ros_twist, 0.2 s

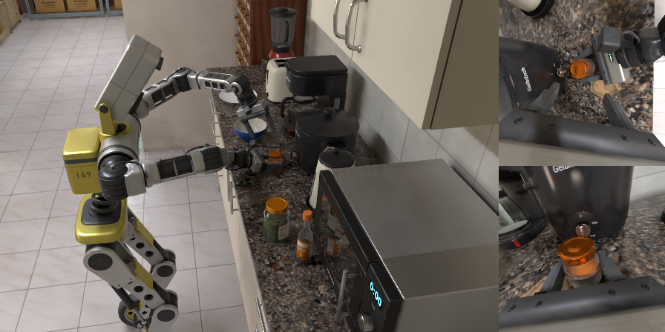R 623 128 28, 94 17 -28, 18 -98 1, 58. L 573 168 150, 39 -18 -90, -82 38 -43, 81. Camera 252 -1388 1042, 14 82 -55, 99 -17 0

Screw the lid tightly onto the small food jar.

right_twist: {linear: {x: 0.001, y: 0.000, z: -0.004}, angular: {x: 0.00, y: 0.00, z: 0.00}}
right_gripper: {position: 0.048}
left_twist: {linear: {x: -0.001, y: 0.071, z: 0.024}, angular: {x: -0.86, y: -0.21, z: 1.22}}
left_gripper: {position: 0.084}
